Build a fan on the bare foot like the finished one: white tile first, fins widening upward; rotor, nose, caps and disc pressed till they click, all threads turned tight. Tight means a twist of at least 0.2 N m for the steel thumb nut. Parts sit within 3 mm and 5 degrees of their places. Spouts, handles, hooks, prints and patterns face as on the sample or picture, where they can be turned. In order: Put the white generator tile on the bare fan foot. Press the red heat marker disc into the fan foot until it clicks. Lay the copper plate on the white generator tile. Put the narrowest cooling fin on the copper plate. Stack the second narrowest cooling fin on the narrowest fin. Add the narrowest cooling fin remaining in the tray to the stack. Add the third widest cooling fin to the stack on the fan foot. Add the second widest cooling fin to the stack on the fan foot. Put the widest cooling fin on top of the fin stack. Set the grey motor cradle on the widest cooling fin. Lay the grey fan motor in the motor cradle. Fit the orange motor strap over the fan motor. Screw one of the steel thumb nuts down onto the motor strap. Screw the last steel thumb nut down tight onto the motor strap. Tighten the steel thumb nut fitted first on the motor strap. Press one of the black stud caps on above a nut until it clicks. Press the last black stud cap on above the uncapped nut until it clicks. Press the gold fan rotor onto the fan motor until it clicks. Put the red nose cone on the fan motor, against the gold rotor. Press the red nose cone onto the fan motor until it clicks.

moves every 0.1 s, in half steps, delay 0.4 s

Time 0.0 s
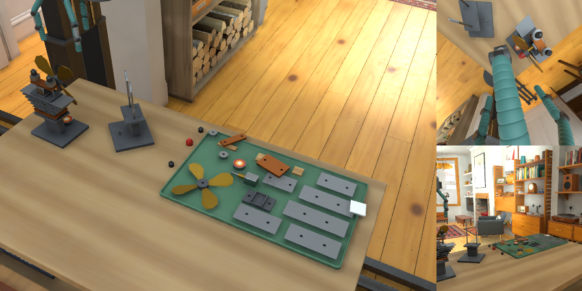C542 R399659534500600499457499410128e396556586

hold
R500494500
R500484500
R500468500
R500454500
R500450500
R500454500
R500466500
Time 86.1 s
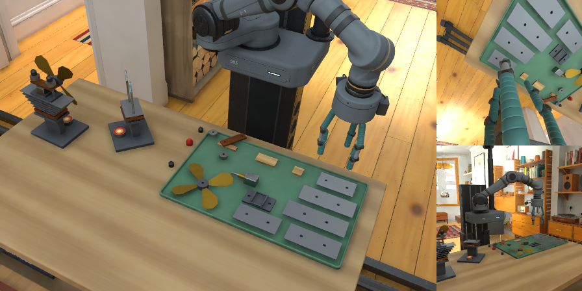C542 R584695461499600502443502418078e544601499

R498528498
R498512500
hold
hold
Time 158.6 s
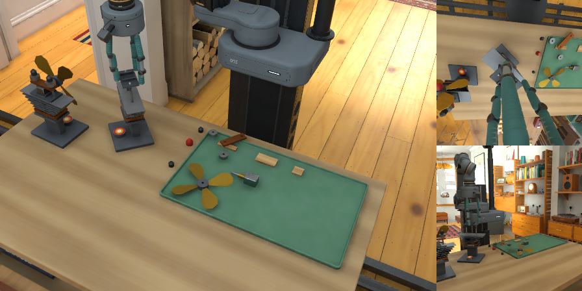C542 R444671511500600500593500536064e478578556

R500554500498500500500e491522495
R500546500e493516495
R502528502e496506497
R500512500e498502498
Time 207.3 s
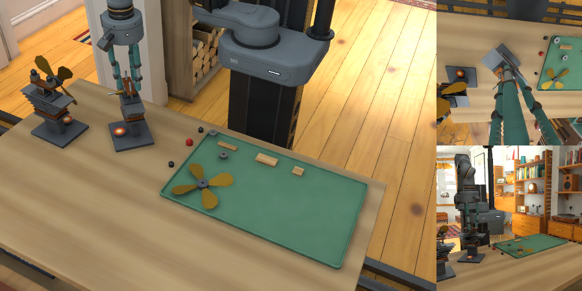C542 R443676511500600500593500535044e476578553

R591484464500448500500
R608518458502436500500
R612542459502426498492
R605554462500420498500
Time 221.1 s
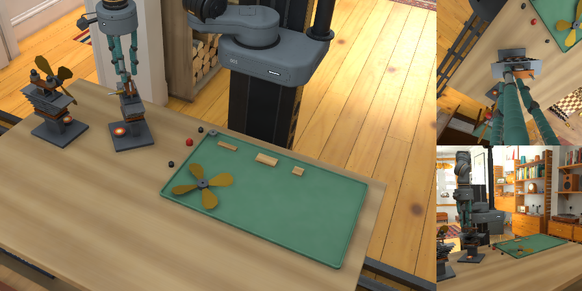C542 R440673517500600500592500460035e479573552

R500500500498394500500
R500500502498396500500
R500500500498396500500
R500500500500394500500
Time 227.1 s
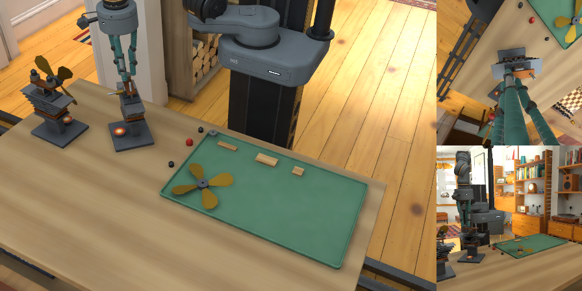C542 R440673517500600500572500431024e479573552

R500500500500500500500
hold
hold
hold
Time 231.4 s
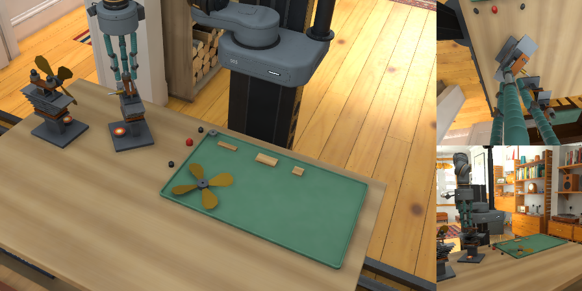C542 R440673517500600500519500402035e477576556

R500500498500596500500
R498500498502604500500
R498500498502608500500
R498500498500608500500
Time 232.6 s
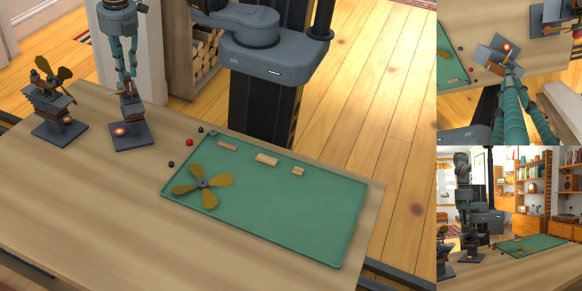C542 R440673517501600500400501500024e476575556

R498500500502606500500e500502502
R498500500502606500500
R500500500500608502500
R500500500502608502500
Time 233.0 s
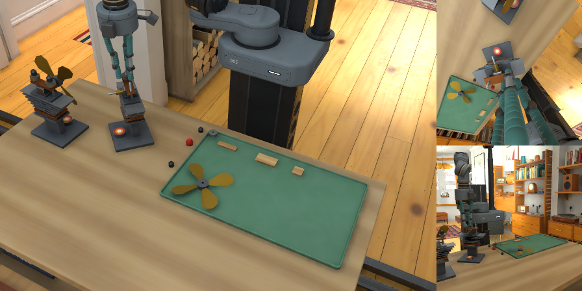C542 R440673517500600500440500580024e477575555

R500500500502608500500
R500500500502606500500
R500500500502606500500
R500500500502608500500
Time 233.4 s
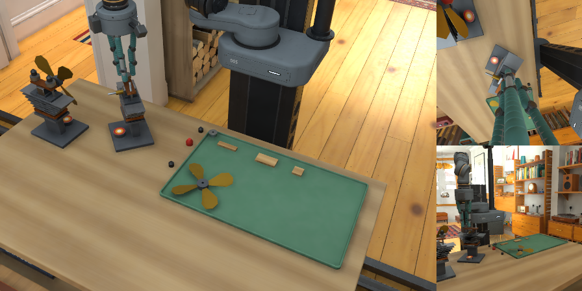C542 R440673517500600500507500600024e477575555

R500500500502608500500
R500500498502606500500e500500498
R500500498502606500500
R500500498502606500500
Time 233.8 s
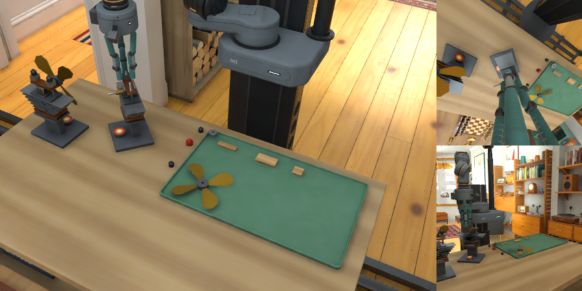C542 R439673517500600500577500564024e478574554

R500500498502600500500
R500500498500562500500
hold
R500500498500502500500
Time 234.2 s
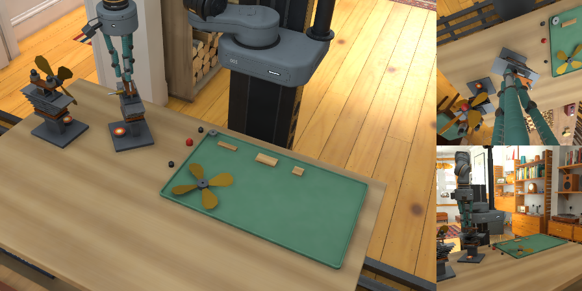C542 R439673517500600500597500477024e478573553

hold
R500500498500500500510
hold
R500500498
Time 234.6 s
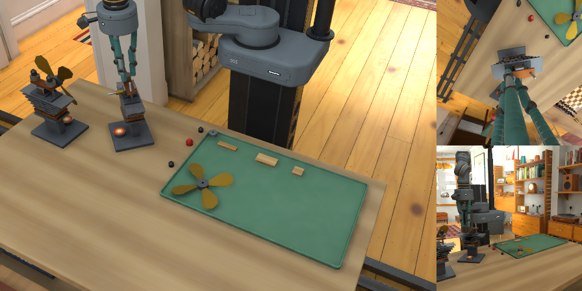C542 R439673518500600500582500442024e479573552

hold
hold
hold
R500486500
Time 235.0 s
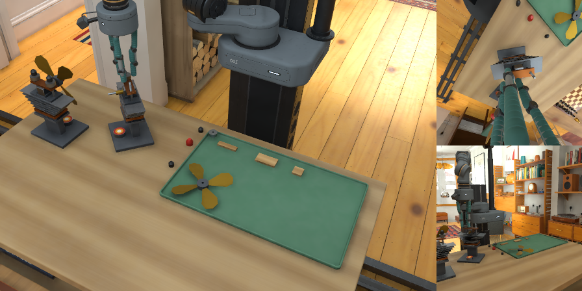C542 R439673517500600500582500442033e479573552

R502470500500498500500
R506454499500494500500
R514448498500490500500
R539468496500482500500
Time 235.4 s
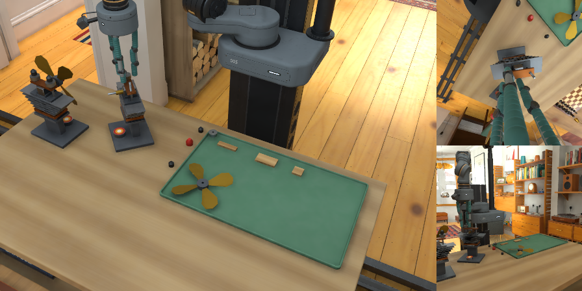C542 R440673517500600500582500442034e479573552

R566498492500472498500
R589530490500456498500
R601552489500442500503e526496514
R603564490500432500500e517498505
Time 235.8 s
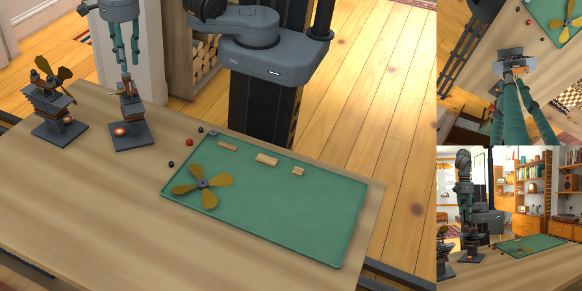C542 R442663517499600500585500447035e483572555

R599570491500426498500e510500489
R595576488500424498500e502504474
R593578488500424498500e498508461
R590580492498428498500e504516448
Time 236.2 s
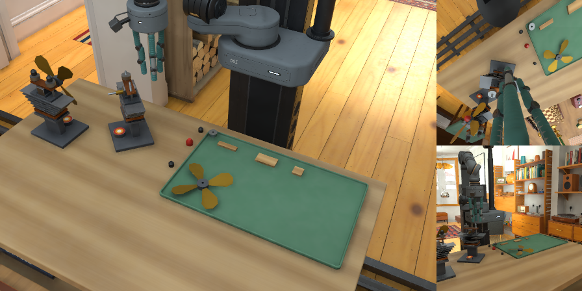C542 R465673514499600500599501489038e491570558

R586582493499432496500
R576580492499442496500e526536439
R566576490498454498500e534546451
R551566496498468498500e531542456
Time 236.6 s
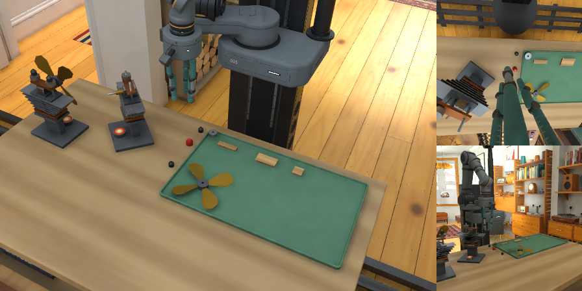C542 R483688511499600501592501539038e491571553

R533554495498480498500e522534463
R513538494e509522471
R503524496498498498500e501512482
R500512500
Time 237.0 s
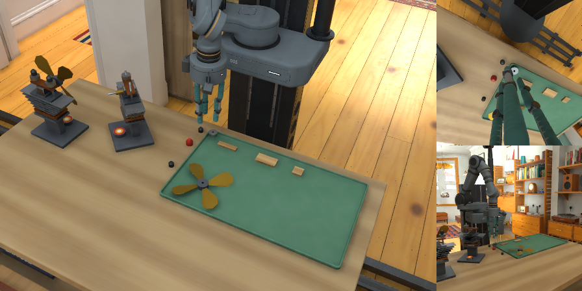C542 R500707510499600501568500574038e498581536

hold
hold
hold
hold
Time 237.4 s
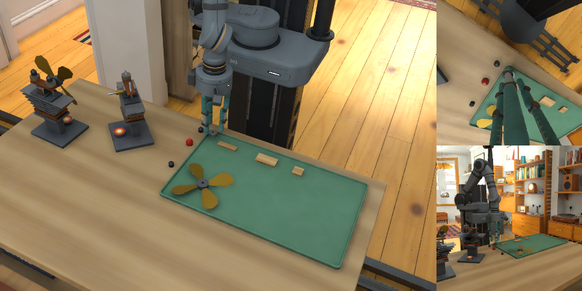C542 R502713509500600500564500576038e500585532

hold
R500502500
R500506500
R502510500
R502512500
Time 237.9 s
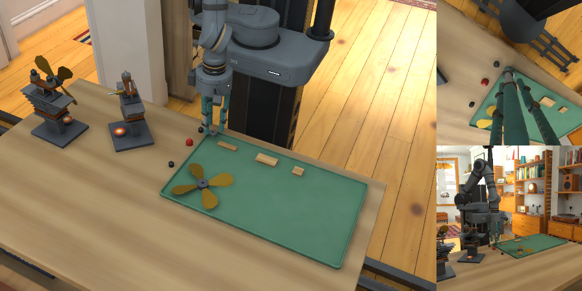C542 R502713509500600500565500576038e500585532

R502512500
R500510500
R500510500
R500510500
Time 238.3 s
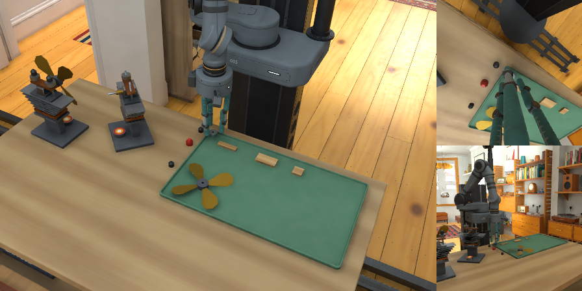C542 R502715509500600500565500576038e500586530

hold
hold
hold
R500500500500500500482
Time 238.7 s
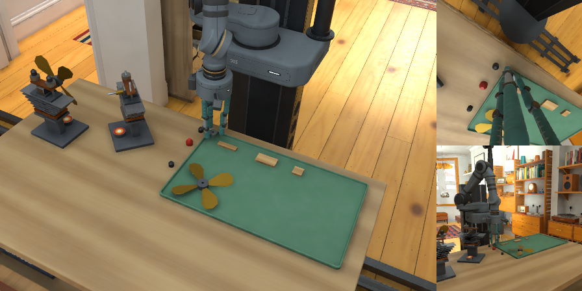C542 R502717510500600500565500576038e500587529

hold
hold
hold
hold
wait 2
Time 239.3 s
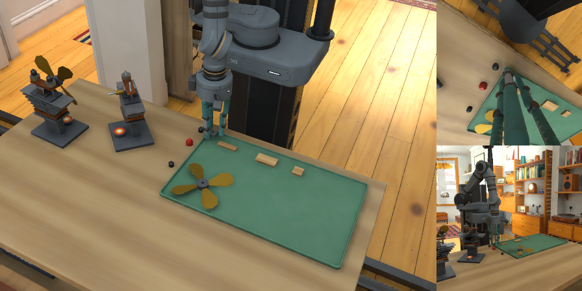C542 R502717509500600500565500576031e500588528

hold
R500486500
R498468500500496500500
R492446499500476500500
R484430498500452498500
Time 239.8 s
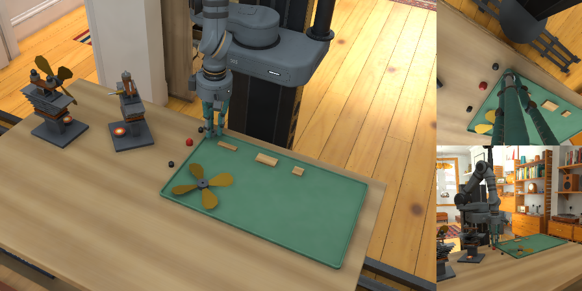C542 R502717509500600500565500576024e500588528

R476430498500432498500e479464557
R466438497500420500500e480474552
R464448496500414500500e482480540
R462456494500412500500
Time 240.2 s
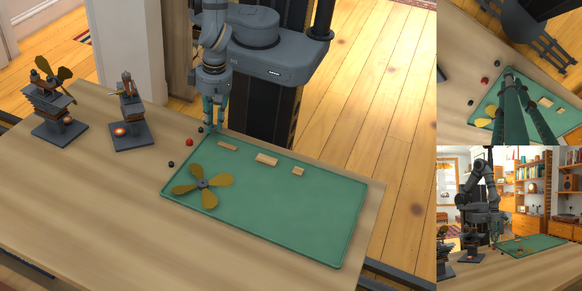C542 R501710509500600500558500581024e499583533

R462462494500414500500
R464464494500414500500
R464466494500412502500
R464468494500412502500
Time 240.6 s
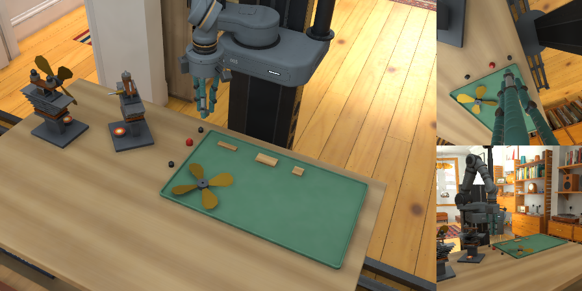C542 R495696509501600499505501600024e495576545

R464468494500414500500
R464470496500414500500
R464470496500412500500
R466472497500412500500
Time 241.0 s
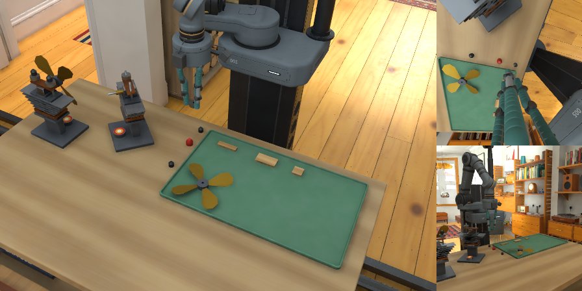C542 R487688508501600499442501582024e492573550

R464472494500414500500
R462472494500414502500
R462472494500412502500
R462472494500412500500
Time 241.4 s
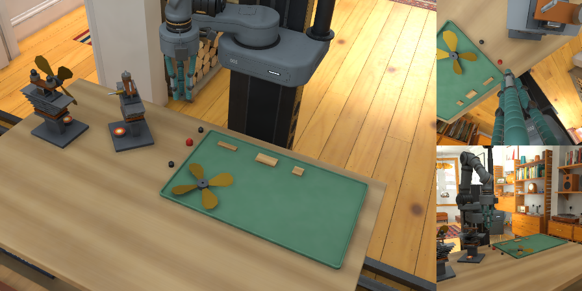C542 R478681507501600500404501529024e490572553

R460470494500414500500
R457470493498414500500
R454470495498412500500
R452470495500414502500
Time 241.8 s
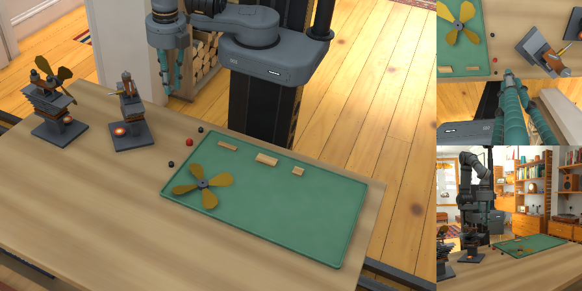C542 R470675506500600500407500464024e488572554

R451470492500422502500
R453470493500430500500
R456472495500440500500
R462476496498454502500
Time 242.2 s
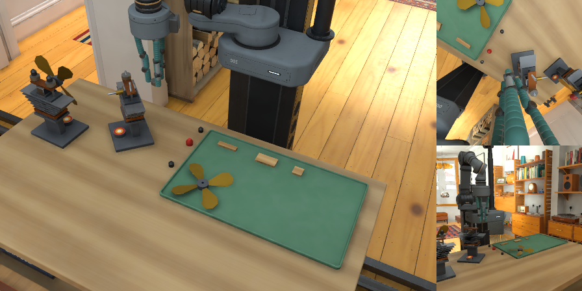C542 R461668505501600500449500414024e486573554

R470484495498470502500
R480490497500482500500
hold
R498498500500498502500
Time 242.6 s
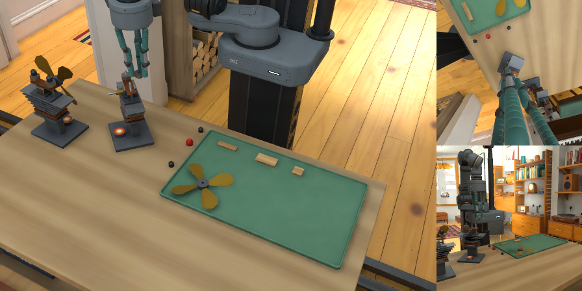C542 R449660504501600500504500400024e481574551

hold
hold
hold
hold
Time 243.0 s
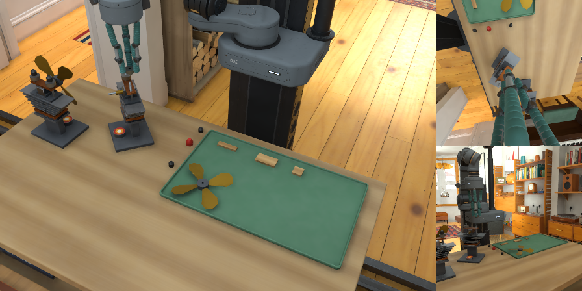C542 R446659503501600500515500401024e480574550

hold
R500500500
R498504500
R498510502
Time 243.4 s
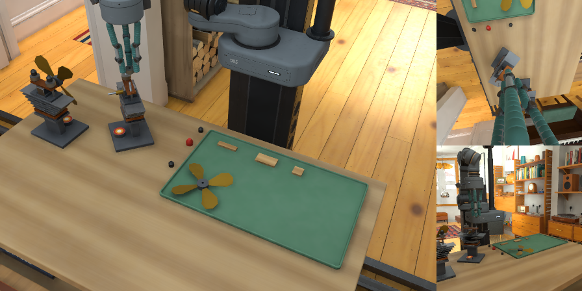C542 R446659503500600500516500401024e480574550

R496512501
R496510501
R498510502
R498510502
R496510501
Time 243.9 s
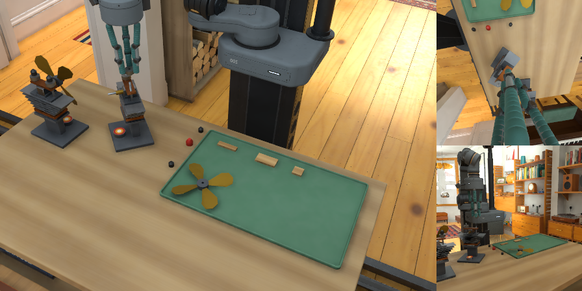C542 R445660503500600500516500401024e480574550

R498510502
R500510502
R500512500
R500512500
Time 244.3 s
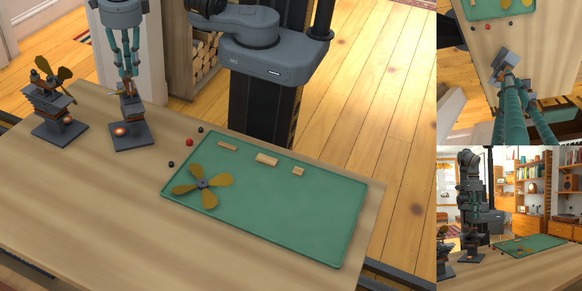C542 R445662504500600500516500401024e479575549

R500510500
R500508500e494508501
R500510500
R500512500
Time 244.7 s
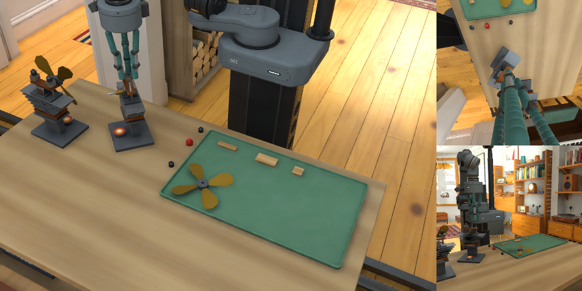C542 R444664504500600500516500401024e479575549

R500512500
R500512500
R500510500
R500510500
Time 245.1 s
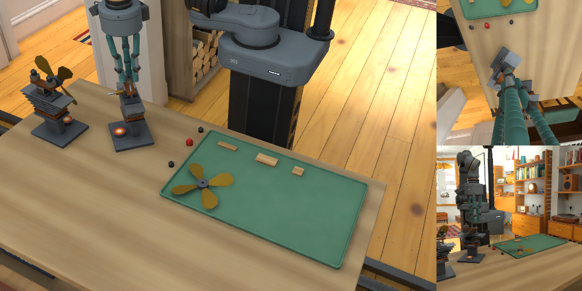C542 R445667504500600500516500401024e478576549

R500510500
R500510500
R500510500
R500512500
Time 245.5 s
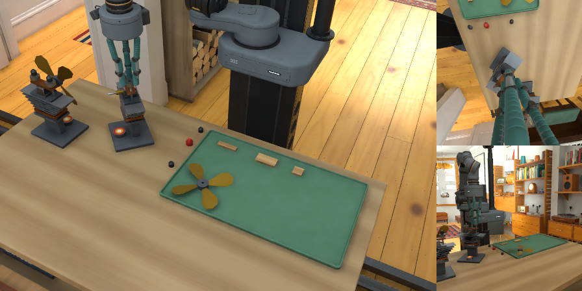C542 R444670504500600500516500401024e477577549

R500512500
R500500500
hold
hold
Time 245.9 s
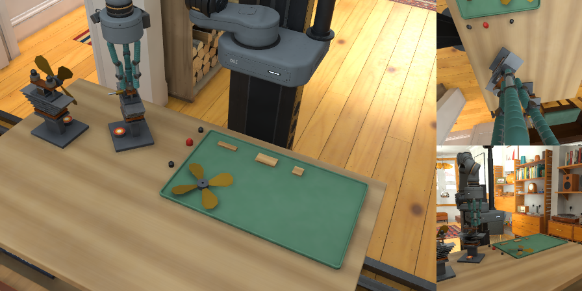C542 R445672504500600500516500401024e477577548

hold
hold
hold
R498500500500502500504
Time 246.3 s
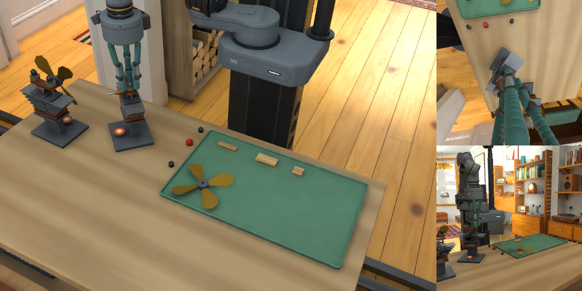C542 R445672504500600500516500401024e477577548

R498500500502520498500
R498500500502546498500
R498500500500572500500
R498500500500592502500
R498500500502602500500
R498500500502602500500
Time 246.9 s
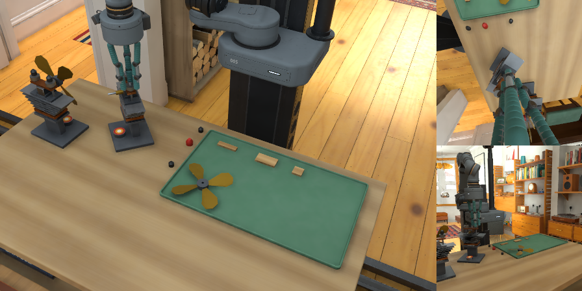C542 R445672504501600500505500400024e477577548

R498500500502602500500
R498500500502602500500
R498500500502604500500
R498500500502604500500e500502502
